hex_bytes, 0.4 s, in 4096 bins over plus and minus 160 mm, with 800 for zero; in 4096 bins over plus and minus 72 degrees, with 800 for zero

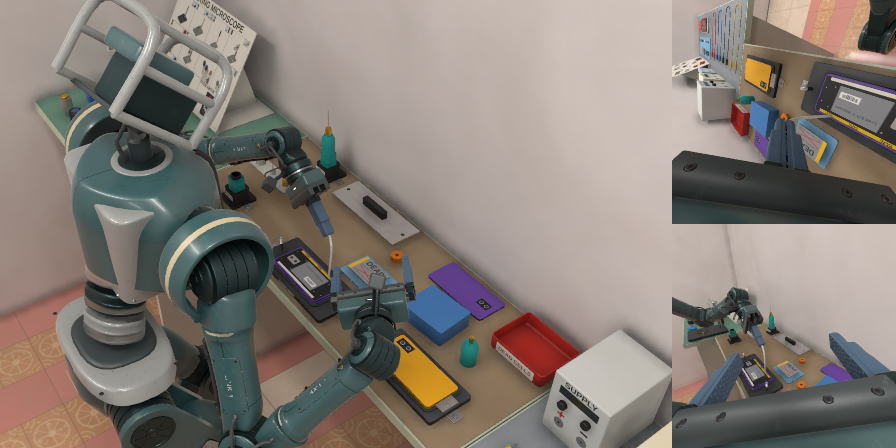R 65 928 993, 1 7 100, 98 -20 0, 110. L -15 1052 1246, 44 64 -63, -37 77 52, 0. Base. Camera 1203, 0 64 77, 100 0 0

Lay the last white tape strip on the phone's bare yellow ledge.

8008008008008008000007FF846811800800800FED800800800
